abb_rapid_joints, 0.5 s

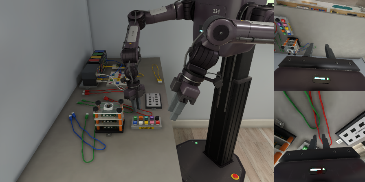R joints 82 25 -110 82 -60 2 39, 493 -89 31, -4 13 -99, -95 -30 0, 18. L joints 94 66 -89 101 -72 -1 97, 556 295 248, 34 -17 -93, 47 88 1, 40. Torso joints 779. Base. Camera 922 760 640, -40 -79 -47, -88 47 -3
T_ROB_R: MoveAbsJ [81.8,25.2,-110.2,81.5,-60.4,1.9,39.1], vmax, fine, tool0;
T_ROB_R: g_MoveTo 17.7;
T_ROB_L: MoveAbsJ [94.0,65.7,-88.8,100.7,-72.3,-0.7,97.1], vmax, fine, tool0;
T_ROB_L: g_MoveTo 40.2;
Set_torso [779.3];
Set_base [0.0,0.0,0.0];

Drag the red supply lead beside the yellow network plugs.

T_ROB_R: MoveAbsJ [79.5,23.8,-110.9,78.7,-58.0,1.3,38.2], vmax, fine, tool0;
T_ROB_L: MoveAbsJ [93.8,65.7,-88.9,100.6,-72.1,-0.8,97.0], vmax, fine, tool0;
Set_torso [781.0];
Set_base [0.1,0.0,0.0];
